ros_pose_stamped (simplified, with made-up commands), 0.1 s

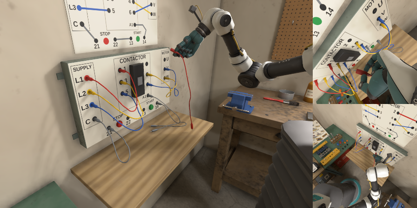R 521 -353 449, 58 70 -41, 33 -66 -67, 1, tips 18 34 106, 19 56 108, 6 45 63, -10 43 56, -22 42 50. Base. Camera 405 425 549, 23 -88 -41, -97 -25 -2
pose: {position: {x: 0.5211, y: -0.3529, z: 0.4491}, orientation: {x: -0.839, y: -0.022, z: -0.359, w: 0.409}}
gripper: {position: 0.0012}
thumb: {thumb_x: 0.0183, thumb_y: 0.0344, thumb_z: 0.1061}
index: {index_x: 0.0188, index_y: 0.0565, index_z: 0.1076}
middle: {middle_x: 0.0062, middle_y: 0.0447, middle_z: 0.0628}
ring: {ring_x: -0.0102, ring_y: 0.0434, ring_z: 0.0556}
little: {little_x: -0.0218, little_y: 0.0417, little_z: 0.0505}
base: {forward: 0.0000, left: 0.0000, turn_left: 0.000}

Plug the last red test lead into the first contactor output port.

pose: {position: {x: 0.5284, y: -0.3522, z: 0.4473}, orientation: {x: -0.840, y: -0.020, z: -0.357, w: 0.409}}
gripper: {position: 0.0000}
thumb: {thumb_x: 0.0191, thumb_y: 0.0410, thumb_z: 0.1030}
index: {index_x: 0.0198, index_y: 0.0505, index_z: 0.1036}
middle: {middle_x: 0.0062, middle_y: 0.0447, middle_z: 0.0634}
ring: {ring_x: -0.0103, ring_y: 0.0437, ring_z: 0.0555}
little: {little_x: -0.0211, little_y: 0.0409, little_z: 0.0510}
base: {forward: 0.0018, left: 0.0007, turn_left: 0.001}
